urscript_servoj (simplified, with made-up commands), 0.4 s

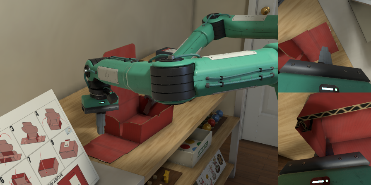R joints 85 12 -107 93 -125 74 -81, 627 16 25, 45 -6 -89, 14 99 0, 10. L joints 89 54 -100 88 90 -79 -10, 638 372 86, 0 -1 -100, 70 71 -1, 0. Torso joints 591. Base. Camera 19 1403 664, 40 -85 -35, -90 -43 2
right: servoj([1.4810, 0.2177, -1.8752, 1.6223, -2.1792, 1.2853, -1.4161])
right: rq_move(233)
left: servoj([1.5606, 0.9349, -1.7487, 1.5335, 1.5759, -1.3818, -0.1806])
left: rq_move(255)
set_torso([0.591])
set_base([0.000, 0.000, 0.0000])

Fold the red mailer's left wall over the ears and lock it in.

right: servoj([1.4722, 0.2158, -1.8899, 1.6214, -2.2122, 1.2804, -1.3972])
right: rq_move(234)
left: servoj([1.5292, 0.9588, -1.7354, 1.4592, 1.5763, -1.3664, 0.0053])
left: rq_move(254)
set_base([0.000, 0.000, 0.0006])
